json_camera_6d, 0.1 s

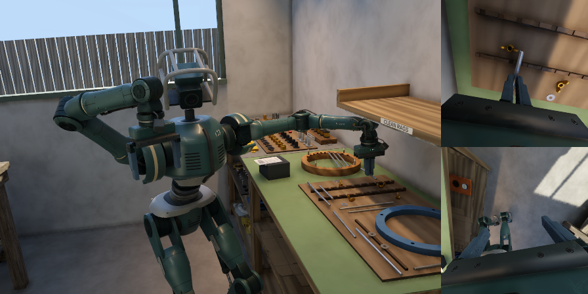R -167 58 934, 7 96 28, -80 22 -55, 110. L 624 105 1488, 12 95 28, -99 15 -5, 7. Base. Camera 623, -7 -96 -28
{"right": {"position": [-0.167, 0.058, 0.934], "rotation": [0.590, 0.191, -0.784, -0.804, 0.219, -0.552], "gripper": 0.110}, "left": {"position": [0.624, 0.105, 1.488], "rotation": [0.092, 0.273, -0.958, -0.988, 0.145, -0.053], "gripper": 0.007}, "base": [0.000, 0.000, 0.000]}

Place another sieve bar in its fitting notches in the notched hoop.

{"right": {"position": [-0.167, 0.058, 0.934], "rotation": [0.590, 0.191, -0.784, -0.804, 0.219, -0.552], "gripper": 0.110}, "left": {"position": [0.639, 0.087, 1.537], "rotation": [0.058, 0.286, -0.956, -0.984, 0.178, -0.006], "gripper": 0.000}, "base": [0.000, 0.000, 0.000]}
